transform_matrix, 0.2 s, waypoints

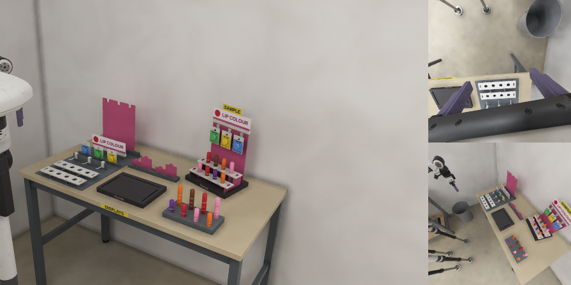R 576 245 353, 0 0 -100, 0 100 0, 110. Base. Camera -604 -950 948, 89 25 -39, 30 -95 8
matrix: -1.000 0.000 0.003 0.576 0.000 1.000 0.001 0.245 -0.003 0.001 -1.000 0.353; gripper: 0.110
base: 0.000 0.000 0.000

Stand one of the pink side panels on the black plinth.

matrix: -1.000 0.000 0.000 0.577 0.000 1.000 0.000 0.245 0.000 0.000 -1.000 0.352
base: 0.042 0.009 -0.024
